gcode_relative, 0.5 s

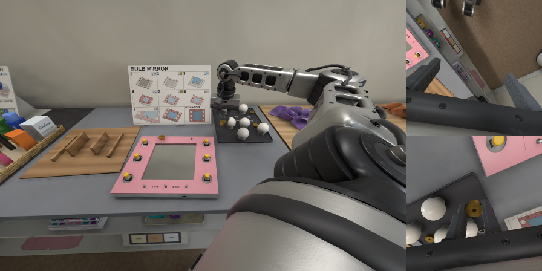R 372 -490 94, 0 -1 -100, 85 53 -1, 24. L 292 199 396, 0 0 -100, 0 100 0, 110. Base. Head -48 39. Camera 98 -63 427, 52 -57 -63, -74 -68 0

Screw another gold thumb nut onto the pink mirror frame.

T1 G91 G1 X5.9 Y118.5 Z-0.2 A0.2 B-0.1 C32.0 S0.1
